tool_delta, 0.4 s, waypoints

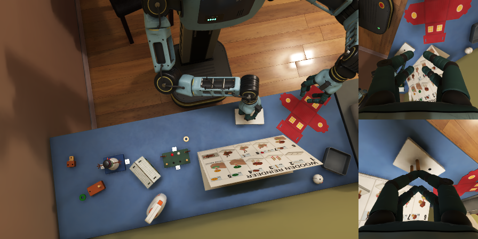R 313 1059 220, 26 93 -25, 75 -4 66, 0, tips 18 -5 130, 19 7 131, -19 6 131, -19 -6 131. L 493 901 262, -18 96 -20, 68 -3 -74, 17, tips 18 17 131, 19 -16 131, -19 -17 131, -19 16 131. Base. Camera 1869, 0 98 18, 100 0 0

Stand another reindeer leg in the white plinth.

R496494489501500501519t500488501i500511500m500512500r500489500 L500500499500499499499i500500500m500500500r500501500 B500500500
